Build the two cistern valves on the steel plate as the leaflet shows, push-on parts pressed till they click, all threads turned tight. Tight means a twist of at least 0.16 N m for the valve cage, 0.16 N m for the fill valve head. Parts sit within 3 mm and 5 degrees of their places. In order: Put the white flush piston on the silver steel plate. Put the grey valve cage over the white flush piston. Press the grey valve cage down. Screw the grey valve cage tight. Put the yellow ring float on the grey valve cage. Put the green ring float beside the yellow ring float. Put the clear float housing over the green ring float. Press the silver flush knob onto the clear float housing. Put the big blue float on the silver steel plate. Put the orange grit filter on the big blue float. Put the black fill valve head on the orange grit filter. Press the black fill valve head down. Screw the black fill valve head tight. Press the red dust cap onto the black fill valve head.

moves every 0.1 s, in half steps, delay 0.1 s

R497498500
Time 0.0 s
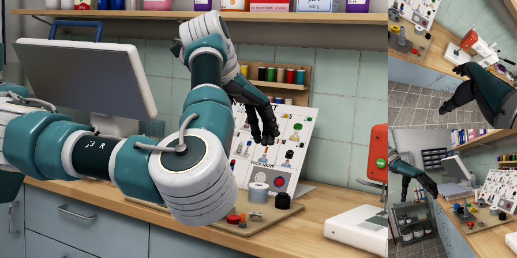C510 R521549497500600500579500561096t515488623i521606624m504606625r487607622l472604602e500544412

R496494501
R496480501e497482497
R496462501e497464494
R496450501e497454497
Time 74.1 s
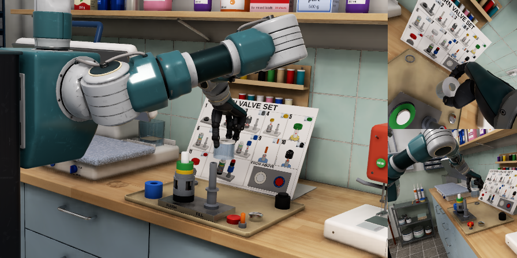C510 R518571608500600501560499580051t515512624i524577625m506579625r490541557l478541552e539501514

R395458465499502501500r500502499
R419484473e481474521
R448508483e487488521
R473514492
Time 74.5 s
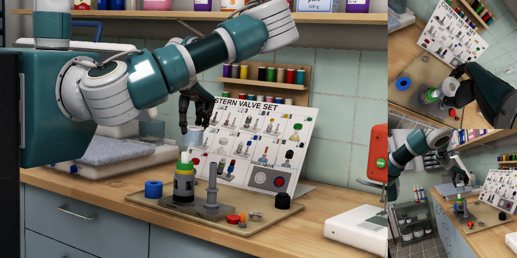C510 R498562601500600501561499580051t515512624i524578625m506579625r490543556l478542551e534493518

hold
hold
hold
R494526503t501526496i499487498m500487497
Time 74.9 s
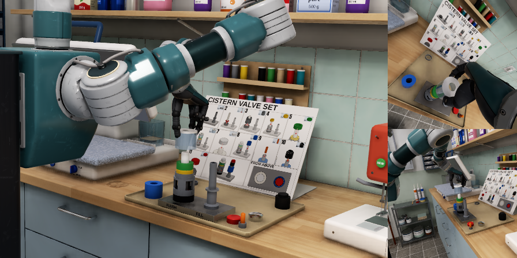C510 R495564600500600500561500579051t515512624i524578625m506579625r490543556l478542551e534493520

R494552506503500500500t502536491i498482496m500482495
R496562504t503537491
R497552500t503538491i498481496m500481495
R496538498t503538490
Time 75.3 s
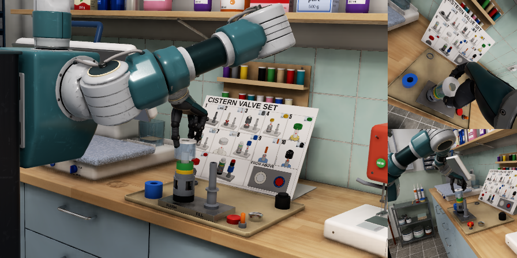C510 R495573600499600501561499579051t515512624i524577625m506579625r490543556l478542551e534497523

R496526498
R497522500
R497522500
R497522500
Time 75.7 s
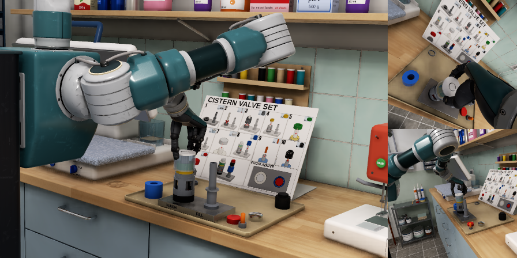C510 R495581600499600501561499579050t515512624i524577625m507579625r490543556l478542551e535502525

R497522500
R497518500
R497516500
R497520500
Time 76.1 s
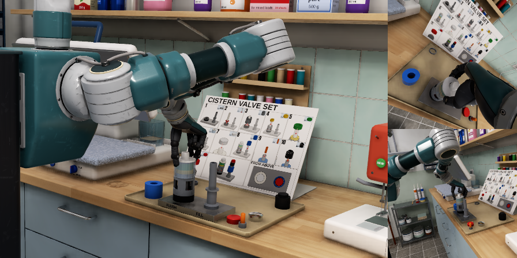C510 R495584600499600502561499579050t514512624i524577625m507579625r490543556l478542551e535504526

R497524500
R499526499
hold
R496516498e497498503
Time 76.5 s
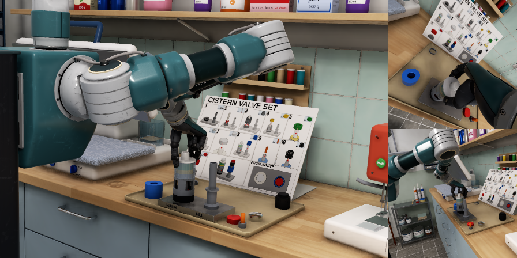C510 R495585600500600502561498579050t514512624i524576625m507578625r490543556l478542551e536505527

R496504498e497494500
R496498498499500499500
R496492498
R496492498
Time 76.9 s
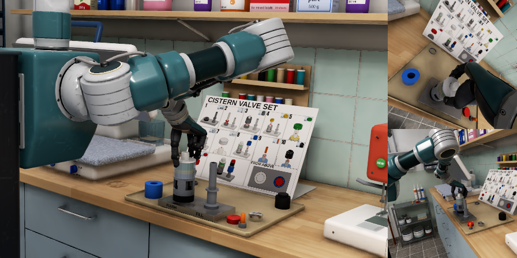C510 R495585600499600501561499579050t514512624i524576625m507578625r490543556l478542551e535504527

R496492498
hold
hold
Rt502520498i499490499m500490498
R497490500t500499500i500499500m500499500
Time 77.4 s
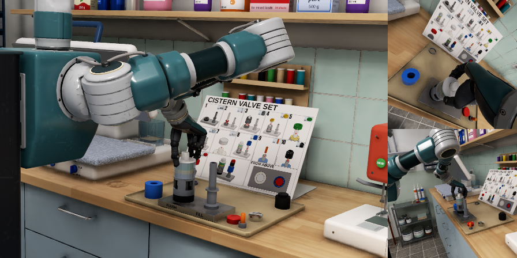C510 R495584600500600501561499579051t514512624i524577625m507579626r490543556l478542551e535503527

Ri500501500m500501500
R497486500t500499500i500501500m500501500
R496468498t500499500i500502500m500502500
R502452496t500498500i500503500m500502500
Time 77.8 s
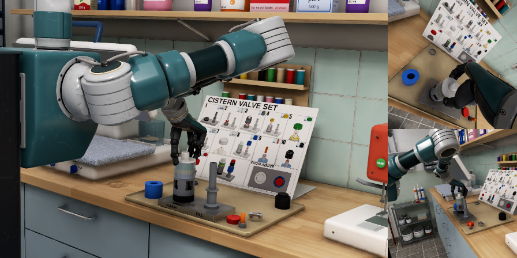C510 R495583600500600502561499579055t514509624i524579626m507581626r490543556l478542551e535502526

R526448484497500500500t500494500i500508500m500508500r500498504l500499503
R556454469t501494500i500509500
R583474457t501497500m500505499r500498507l501498506
R599496447r500500504l500499504e531516390
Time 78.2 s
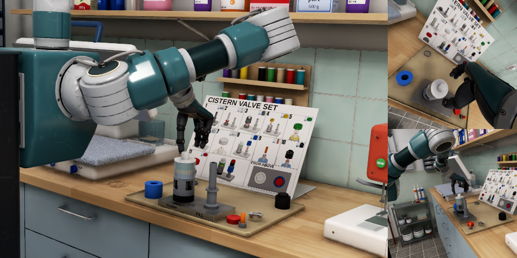C510 R501572597500600501561499579067t514504624i524586626m507587626r490541559l478541553e537498516

R605508444t500501500r500500504l500500503
R604510447l500500502
R603516449r500500502
R597526448r500500502
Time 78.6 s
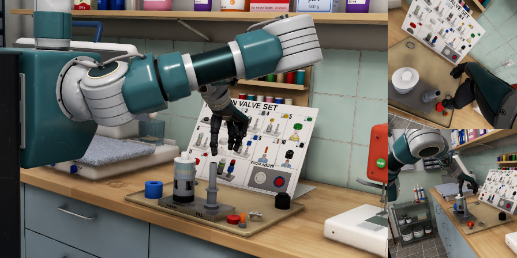C510 R526573585500600501561500579069t515504624i524589626m507589625r490541564l478540558e543506487

R574556459l501500501
R549588473r500499501e508556468
R523602489
R506598497
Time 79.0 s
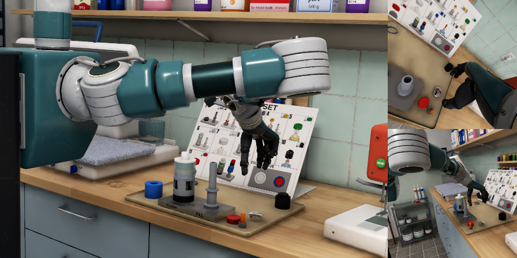C510 R540585577500600501561500579069t515504624i524589626m507589625r490541566l479540559e544514479

R497582500
R497564500
R497536500
hold
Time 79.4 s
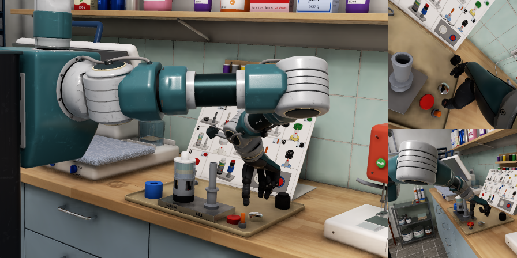C510 R541603577500600501561500579069t515505624i524589626m507589625r490540566l479540559e546521483

hold
hold
hold
R500518503t500503500i500498500m500497500
R501536504t500508500i500493500m500495500
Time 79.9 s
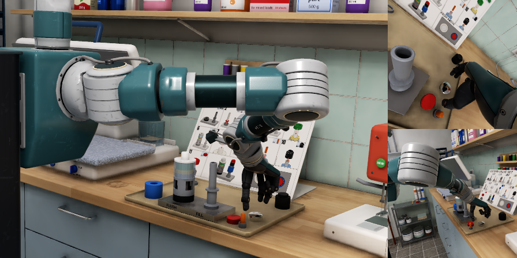C510 R541604577500600501561499579069t515504624i524589626m507589625r490540566l479540559e546522483

R503540503t500505500i500490500m500495500e501530510
R499530501t500504500i500496500m500495500e501528501
R497516500t500504500i500497500m500495500
hold
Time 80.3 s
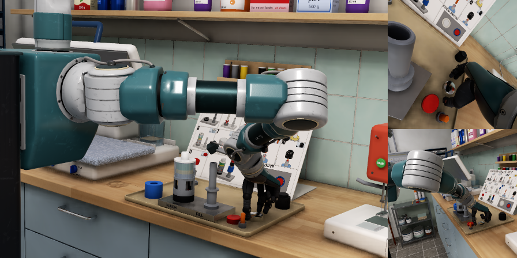C510 R542612578500600501561500579056t515510624i524580626m507583625r490540566l479540559e546527485

R497500500i500497500m500499500
Rt501511499i499493499m499495499r500500498l500500499
Rt500504500i500497500m500496500r500500501l500499501
Rt500504500i500495500m500496500r500500501
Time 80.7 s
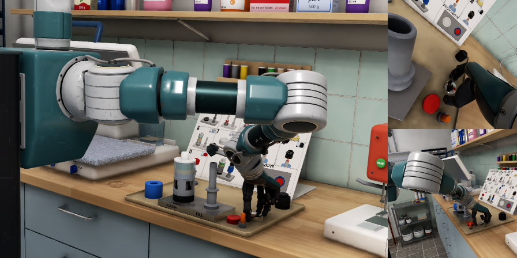C510 R542613578500600501561499579042t515519624i523575625m506577625r490540565l479540559e546527485

Rt499503500i500496500m500496500r500500501l500500501
Ri500495500m500496500
Rt500504500i500495500m500496500
Rt500503500i500495500m500496500
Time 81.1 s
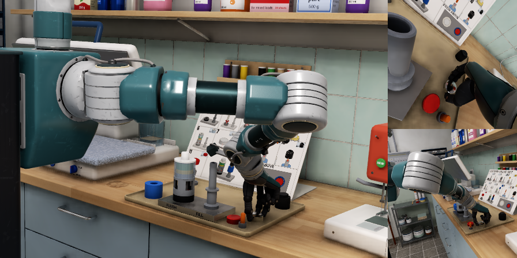C510 R542613578500600501561499579035t515522624i524571626m506573625r490540566l478539560e546527485

Rt500499500i500500499m500496500
Rt500502500i500498500m500499500
Rt501510498i499495499m500498499r500500498l500500498
Rt502517496i499492498m500496498r500500497l501500497
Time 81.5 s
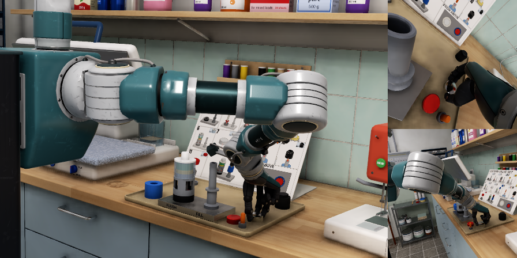C510 R542613578500600501561499579034t515521624i524569626m506570625r490540566l478539560e546527485

R496494498t501513497i499494498r500500497
R496474498i499493499m500495499r500500497l501501497
R497446500i499492499m500494499r500500497
R497420500t501512498r500500497l500500498
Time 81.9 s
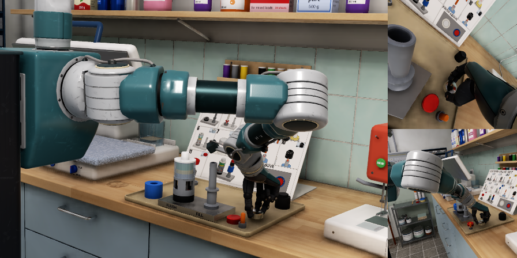C510 R542607578500600501561499579031t515523624i524569626m506571625r490540562l479540555e546525483

R497402500i499492498r500500497l500500498
R497388500t501513497l500500498
R490384501t501516497i499492498m500494498r500501497l500501498e492456483
R466394513t502517496i499491498m500493498l500501498
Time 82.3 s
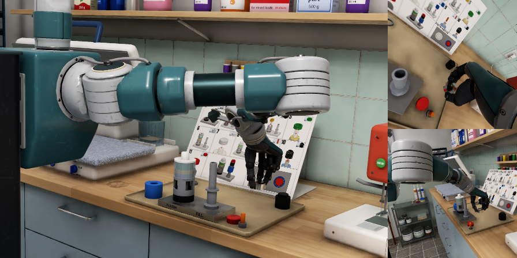C510 R542588578500600501561499579031t515523624i524568626m506570625r490540559l479540553e545520479

R437412527
R413446542t502517496r500501499l500501499
R396476550l500501499e498464585
R387492553
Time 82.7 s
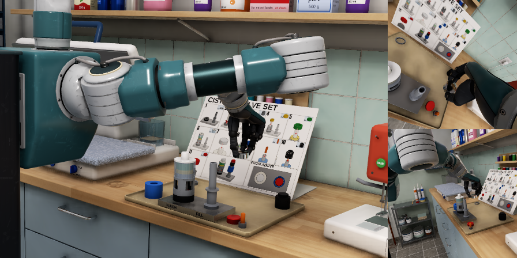C510 R528572584500600501561499579031t515523624i524568626m507570625r490541557l478541551e545511486

R387494550r499501499
R393496547
R403496543
R419496536e473480579
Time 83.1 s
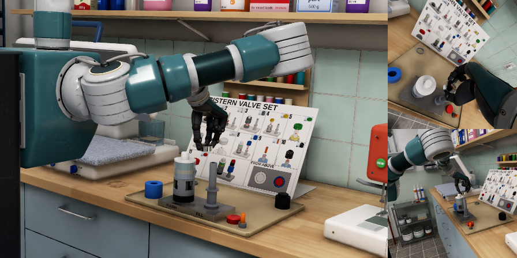C510 R503571596500600500561499579031t515523624i524568626m507570625r490542556l478542551e540504514

R437496527
R466498513
R487500504
hold
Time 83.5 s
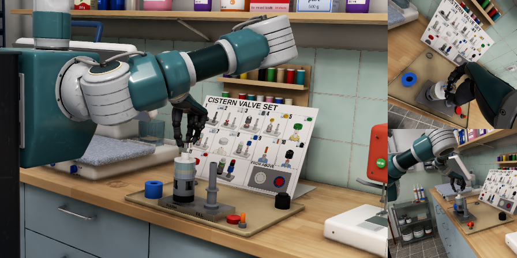C510 R495571600500600500561500579031t515523624i524568626m507570625r490542556l478542551e537502522

hold
R494506500t502521495i498489497m499491497r500501500
R490514501501500499500t504532489i497483495m499486495
R492516500t504534488i497482494m499484494
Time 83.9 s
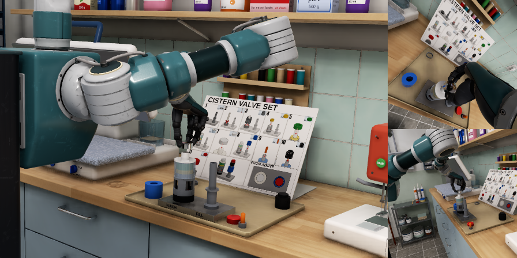C510 R494572600500600501561499579030t515524624i524568626m506570625r490543556l478542551e536503523

R497514500501500499500t504535486i497480493m500482493
R499514499
R497518500t504535487
R497518500
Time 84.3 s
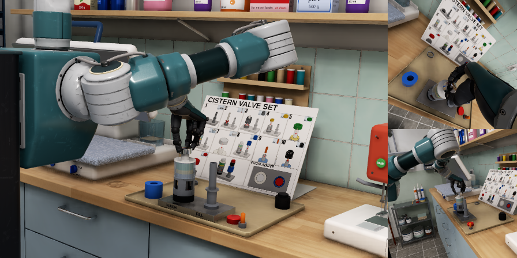C510 R494576600501600502561498579029t515524624i524568625m507570625r490543556l478542551e537505524

R497516500
R496514498
R496518498
R497518500
